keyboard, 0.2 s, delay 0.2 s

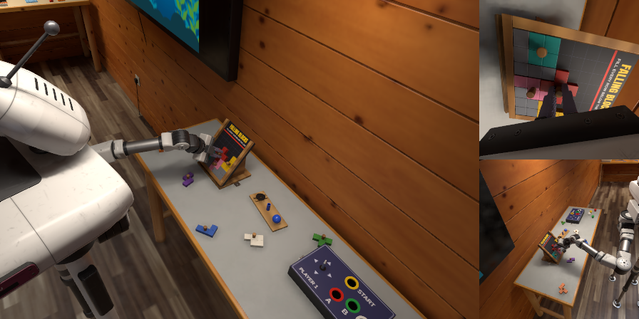R -21 893 1048, 64 63 43, 25 -71 66, 12. Base. Camera 1006, 5 66 75, 100 -8 0

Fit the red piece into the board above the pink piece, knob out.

> z10
